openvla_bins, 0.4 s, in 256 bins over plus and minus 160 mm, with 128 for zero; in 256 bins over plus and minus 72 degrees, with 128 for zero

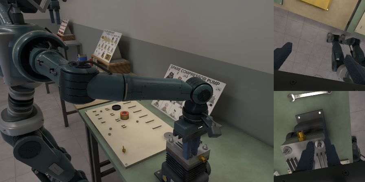R 163 190 598, 1 92 39, -85 22 -48, 23. L -516 -440 1237, 0 92 40, 60 32 -73, 110. Base. Camera 605, 0 -92 -40

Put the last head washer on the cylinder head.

128 110 121 128 128 128 54 128 128 128 128 128 128 255 128 128 128
